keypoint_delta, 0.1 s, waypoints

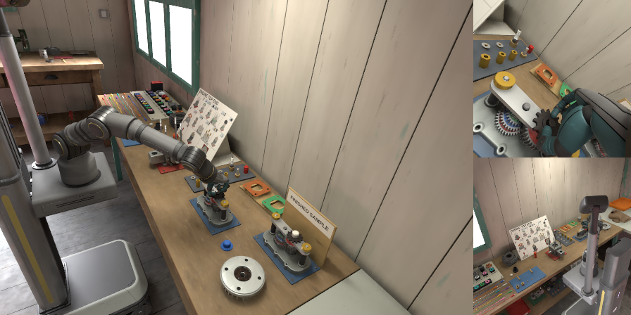R -17 624 783, -3 100 2, 86 1 51, 10, tips 15 23 91, 15 53 92, 5 38 52. Base. Camera 726, 4 51 86, 100 -8 0

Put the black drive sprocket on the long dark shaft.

R500501501509500504492500494t501505498i501495498m500500500 B500500500
